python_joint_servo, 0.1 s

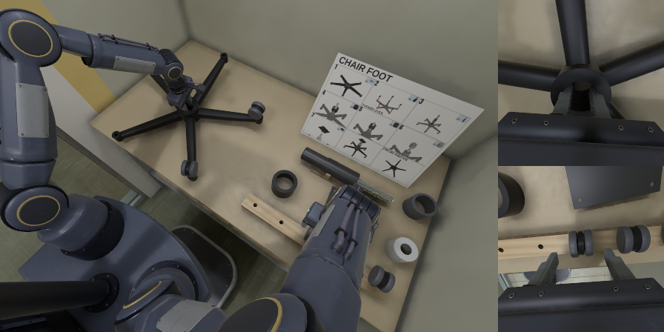R joints 23 21 1 103 -25 51 -7, 412 -383 121, 0 0 -100, 0 -100 0, 74. L joints 3 47 1 83 -35 48 -57, 570 253 62, 10 9 -99, -97 -23 -12, 27. Torso joints 510. Base. Camera 221 -301 743, 36 27 -89, 57 -82 -2
right.servo_j([0.394, 0.367, 0.010, 1.803, -0.429, 0.886, -0.129])
right.gripper.move(0.074)
left.servo_j([0.054, 0.819, 0.015, 1.448, -0.617, 0.841, -0.988])
left.gripper.move(0.027)
torso.move(0.510)
base.move(0.000, 0.000, 0.000)

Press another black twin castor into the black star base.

right.servo_j([0.403, 0.407, -0.001, 1.816, -0.442, 0.830, -0.120])
left.servo_j([0.056, 0.807, 0.021, 1.453, -0.612, 0.841, -0.991])
left.gripper.move(0.035)
